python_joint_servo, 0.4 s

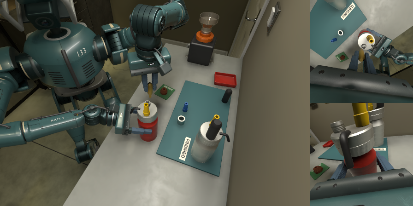R joints 93 12 -104 106 2 -29 -86, 447 201 939, 43 88 -23, 90 -44 0, 74. L joints 134 41 -102 88 -57 108 -143, 430 217 1108, 0 0 -100, -20 -98 0, 17. Torso joints 269. Base. Camera 791 58 1502, -57 28 -77, 44 90 0
right.servo_j([1.621, 0.207, -1.808, 1.846, 0.042, -0.503, -1.508])
right.gripper.move(0.074)
left.servo_j([2.334, 0.714, -1.784, 1.529, -1.003, 1.890, -2.500])
left.gripper.move(0.017)
torso.move(0.269)
base.move(0.000, 0.000, 0.000)

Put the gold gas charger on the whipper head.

right.servo_j([1.622, 0.206, -1.812, 1.846, 0.043, -0.502, -1.510])
right.gripper.move(0.063)
left.servo_j([2.314, 0.717, -1.781, 1.576, -0.999, 1.849, -2.482])
left.gripper.move(0.008)
